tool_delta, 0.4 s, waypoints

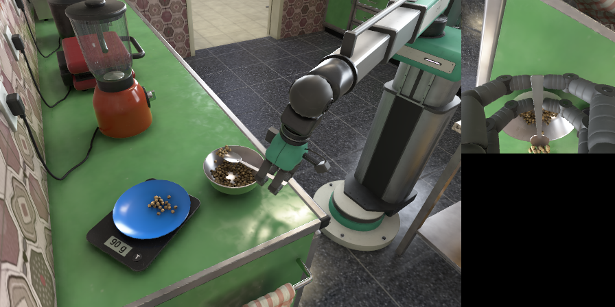R 100 519 511, -16 98 12, -61 -1 -79, 9, tips 18 -13 130, 18 12 129, -18 12 136, -18 -12 136. Camera 598, 0 65 76, 100 0 0

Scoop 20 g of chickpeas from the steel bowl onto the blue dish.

R516520491499488497491t500504497i500493496m500490495r500511495
